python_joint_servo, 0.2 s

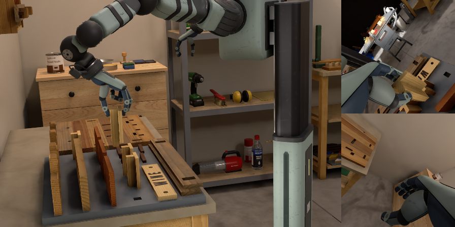R joints 148 77 33 118 52 6 -64, 469 -352 273, 0 0 -100, 98 18 0, 50, tips 13 8 105, 18 71 106, 3 71 105, -10 72 102. L joints 123 54 -55 51 -76 -88 -146, 227 617 239, 0 0 -100, 83 56 0, 27, tips 14 -19 104, 19 -59 105, 5 -59 105, -8 -36 47. Torso joints 831. Base. Camera -515 1730 540, 45 -86 -23, -89 -45 -5
right.servo_j([2.590, 1.345, 0.584, 2.058, 0.912, 0.112, -1.111])
right.gripper.move(0.050)
right.move_thumb(0.013, 0.008, 0.105)
right.move_index(0.018, 0.071, 0.106)
right.move_middle(0.003, 0.071, 0.105)
right.move_ring(-0.010, 0.072, 0.102)
left.servo_j([2.151, 0.950, -0.955, 0.896, -1.321, -1.530, -2.543])
left.gripper.move(0.027)
left.move_thumb(0.014, -0.019, 0.104)
left.move_index(0.019, -0.059, 0.105)
left.move_middle(0.005, -0.059, 0.105)
left.move_ring(-0.008, -0.036, 0.047)
torso.move(0.831)
base.move(0.000, 0.000, 0.000)

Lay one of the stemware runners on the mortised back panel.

right.servo_j([2.592, 1.345, 0.585, 2.060, 0.913, 0.112, -1.110])
right.move_middle(0.003, 0.070, 0.105)
left.servo_j([2.152, 0.952, -0.957, 0.896, -1.322, -1.530, -2.544])
left.gripper.move(0.013)
left.move_thumb(0.015, -0.034, 0.101)
left.move_index(0.019, -0.051, 0.103)
left.move_middle(0.005, -0.053, 0.103)
left.move_ring(-0.008, -0.035, 0.048)
